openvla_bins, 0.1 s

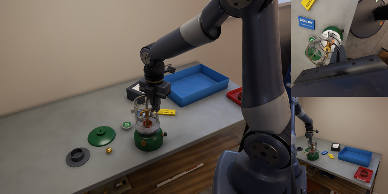R 40 42 814, 7 82 57, 82 28 -50, 5. Base. Camera 710, -6 -82 -57

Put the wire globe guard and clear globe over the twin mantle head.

128 133 131 128 128 128 1 128 128 128
